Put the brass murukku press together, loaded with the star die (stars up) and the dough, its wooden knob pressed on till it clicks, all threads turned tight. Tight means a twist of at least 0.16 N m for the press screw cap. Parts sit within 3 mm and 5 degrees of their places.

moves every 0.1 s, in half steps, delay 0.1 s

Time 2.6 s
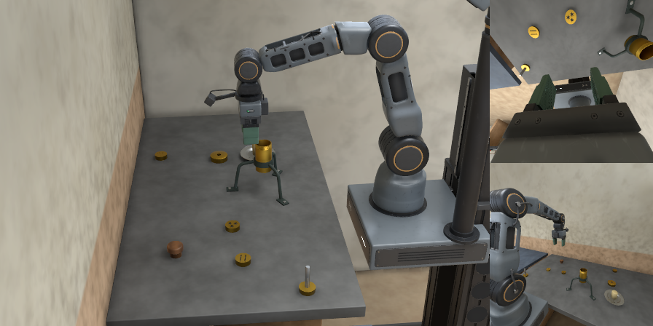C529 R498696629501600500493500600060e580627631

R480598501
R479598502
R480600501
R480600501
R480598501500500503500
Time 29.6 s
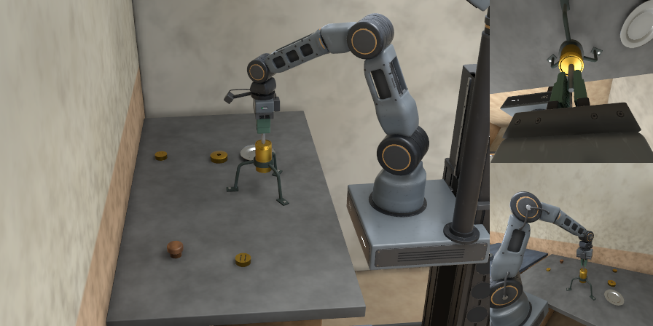C529 R509714683500600500493500600011e576629645

R500510500
R500506500
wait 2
R500502500500500500540
R500502500500500500540
R500502500500500500540
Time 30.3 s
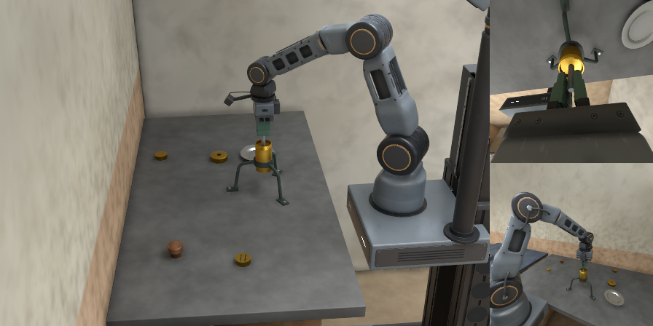C529 R509716683500600500493500600011e575630646

R500500500500500500540
R500500500500500500540
R500500500500500500540
R500500500500500500540
hold
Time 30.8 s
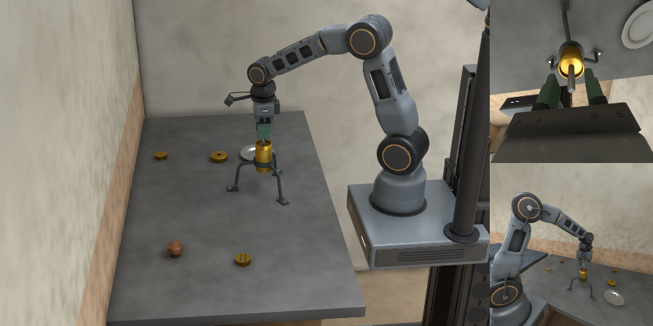C529 R509716683500600500493500600051e575630646

hold
hold
hold
hold
R500492500
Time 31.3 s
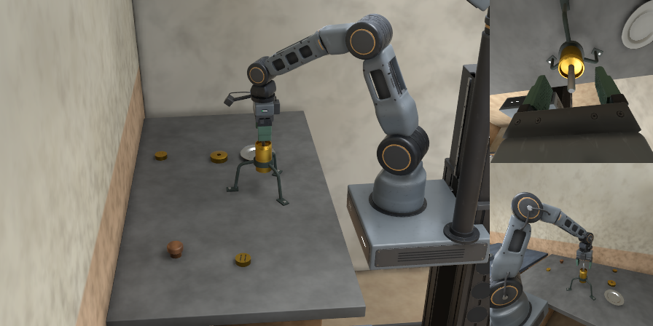C529 R509716683500600500493500600074e575630646

R500480500
R496460504501502501500
R489436515501506501500
R475438534500512503500
R457464556500518503500
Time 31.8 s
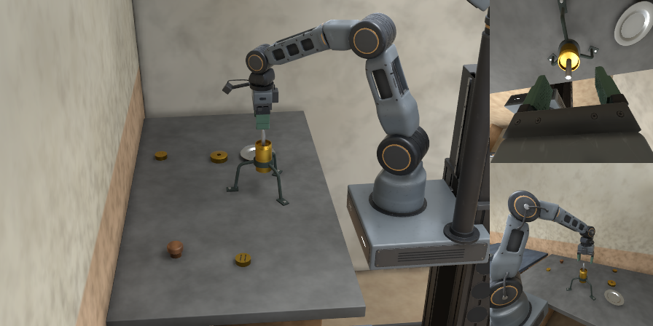C529 R505703688498600500500500600074e576629646

R444498571499522504500
R440528578500526506500
R441550579502528507500
R443564575502530507500
R448572569503532508500
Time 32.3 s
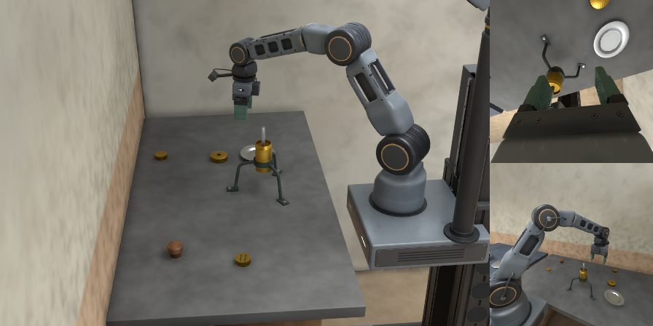C529 R491712707494600501523500597074e560641660

R452578564503532508500
R453582560503532508500
R456588557503530508500
R461592551505528507500
R468592544503524506500
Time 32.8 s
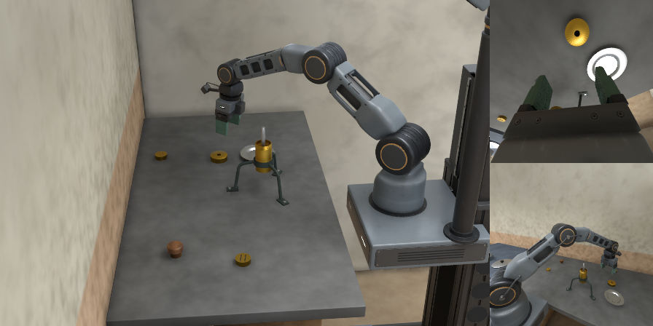C529 R479734724489599506550500587074e548659672

R475584534504518504500
R483570522503512503500
R488552513503508503500
R493534507
R497518503
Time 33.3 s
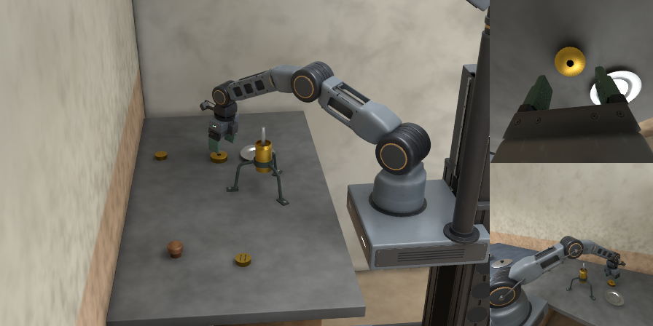C529 R474751730488599510559499581074e543673676

hold
hold
R500500500
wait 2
R490508505
R482516511
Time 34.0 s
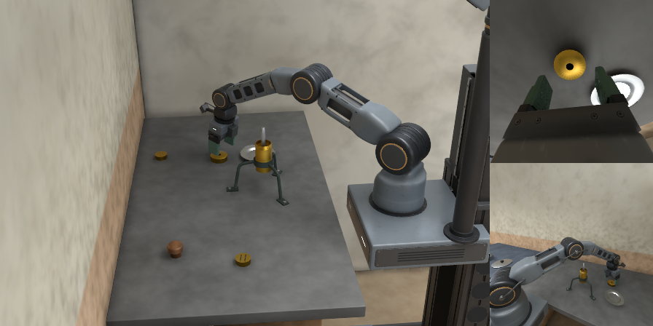C529 R473753731488599510559499581074e542675677

R483526509
R489526506
R493526505
R494524503
R499518501
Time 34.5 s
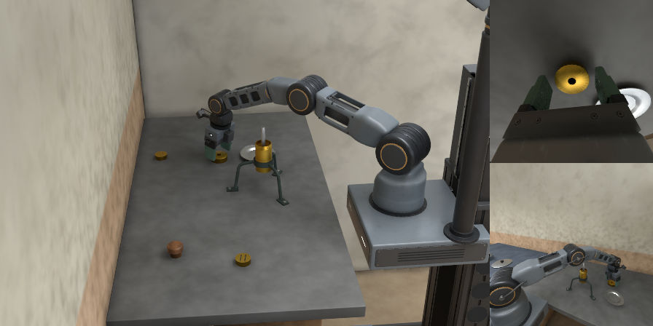C529 R470759732488599510559499581074e540684678

R500510500
R500506500
hold
hold
R500498500
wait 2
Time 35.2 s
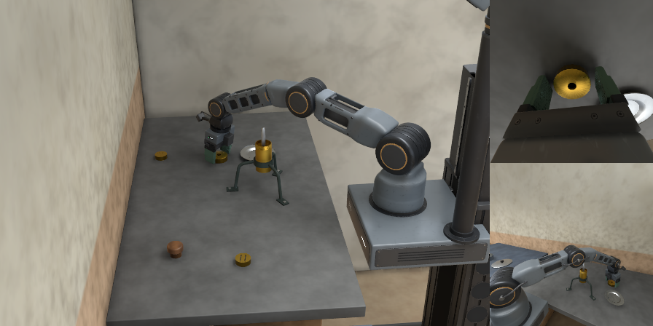C529 R470761732488599510559499581074e540685678

hold
R500500500500500500471
hold
hold
hold
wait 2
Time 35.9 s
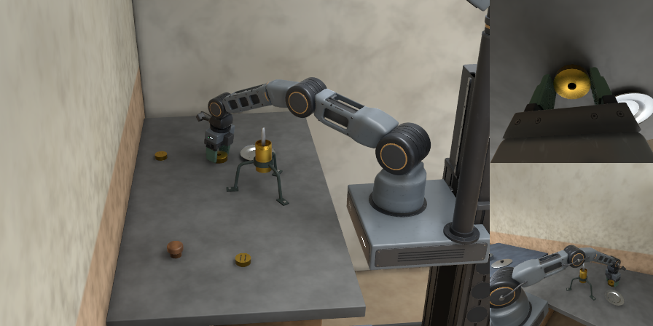C529 R470761732488599510559499581058e540685678

R500498500
R500486500
R500470500
R503444494
R506422484
R513408471
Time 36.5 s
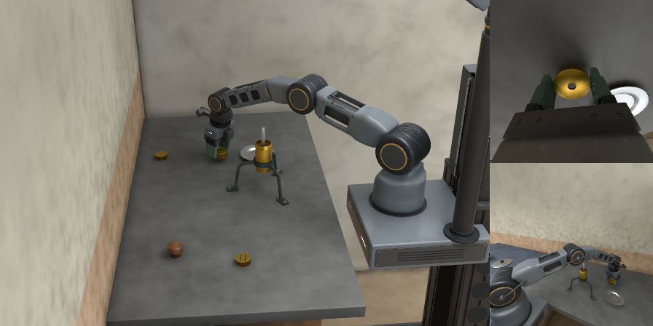C529 R471752732488599510559499581058e542676677

R518406460
R525410449497500500500
R528416439
R534422431
R535430423
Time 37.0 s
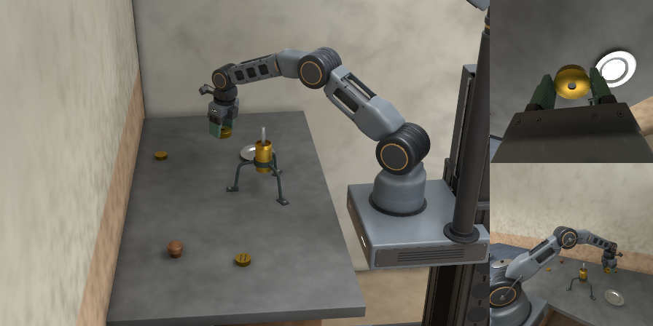C529 R477728718487599509559500581058e551652666

R537438420
R539444416
R540452412
R541460410
R540472412
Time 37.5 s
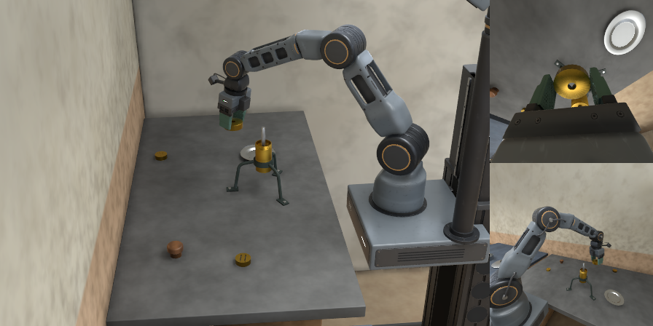C529 R487713695487599510559500581058e565635650

R539482416
R534494428
R526502442
R515506462
R509504478
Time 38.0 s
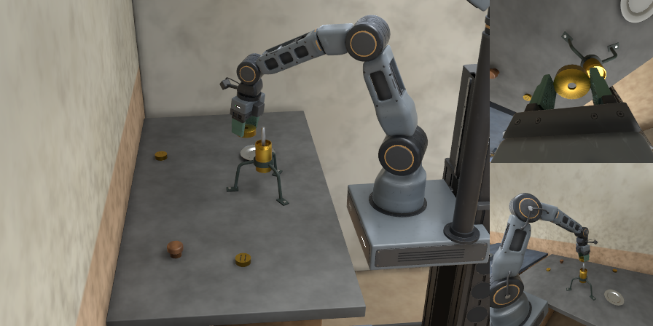C529 R496710676487599509559500581058e575629642

R504502490
hold
R500500500
hold
hold
hold
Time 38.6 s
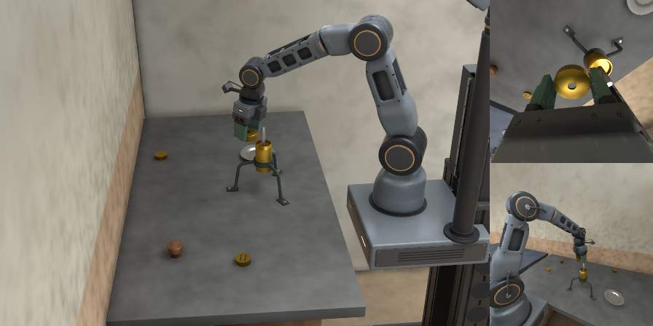C529 R497711674488599509559500581058e576629641

R501490501
R504480504
R510466512
R518462519
R530476527
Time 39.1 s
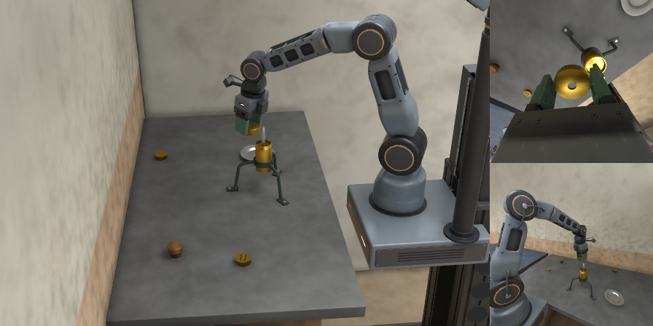C529 R499704676487599509559500581058e579628641

R534496534
R533510532
R527512527
R521508519
R512504511
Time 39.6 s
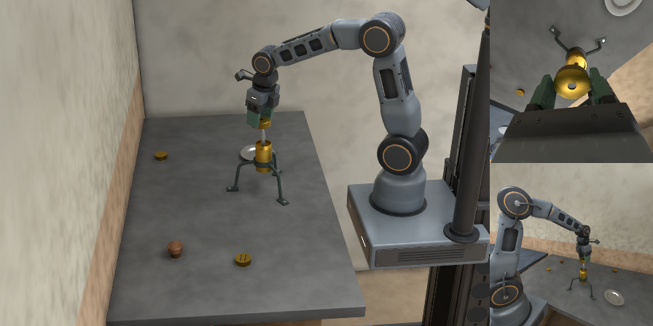C529 R507705684487599509559500581058e583627641

R504502504
R501500501
hold
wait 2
R500508500
R501518499
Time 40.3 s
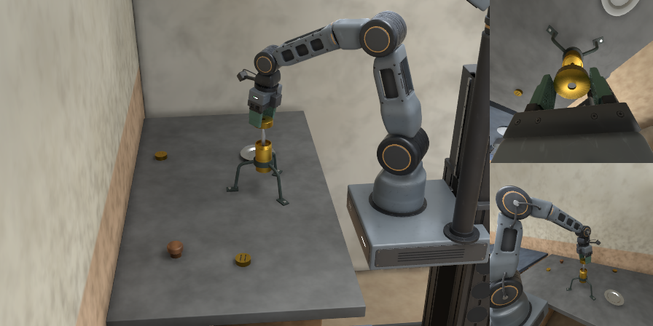C529 R508707684487599509559500581058e583627641

R501522499
R500522500
R500518500
R500512500
hold
